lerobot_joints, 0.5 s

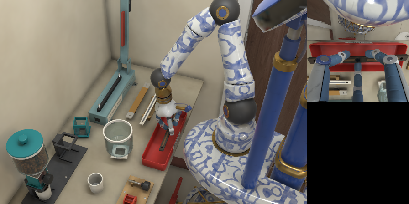R joints 44 25 59 139 -32 42 -30, 311 42 871, -16 -2 -99, 32 95 -7, 33, tips 0 -29 147, 26 13 147, -13 7 149. Torso joints 514. Base. Camera -165 931 2022, 37 -60 -71, -85 -52 -1
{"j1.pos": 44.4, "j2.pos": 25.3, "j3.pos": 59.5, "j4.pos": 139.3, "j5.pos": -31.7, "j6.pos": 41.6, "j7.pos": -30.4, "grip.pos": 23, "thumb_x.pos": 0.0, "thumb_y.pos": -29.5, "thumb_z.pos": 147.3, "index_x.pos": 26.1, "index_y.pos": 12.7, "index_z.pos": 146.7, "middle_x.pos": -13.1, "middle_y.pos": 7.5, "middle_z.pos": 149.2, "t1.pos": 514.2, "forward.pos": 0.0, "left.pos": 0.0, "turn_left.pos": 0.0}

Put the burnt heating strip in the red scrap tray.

{"j1.pos": 33.0, "j2.pos": 33.7, "j3.pos": 46.9, "j4.pos": 140.1, "j5.pos": -45.8, "j6.pos": 34.2, "j7.pos": -18.1, "grip.pos": 13, "thumb_x.pos": 0.0, "thumb_y.pos": -28.4, "thumb_z.pos": 147.3, "index_x.pos": 24.3, "index_y.pos": 14.6, "index_z.pos": 146.9, "middle_x.pos": -7.0, "middle_y.pos": 3.8, "middle_z.pos": 146.5, "t1.pos": 514.3, "forward.pos": -0.1, "left.pos": 0.1, "turn_left.pos": 0.0}
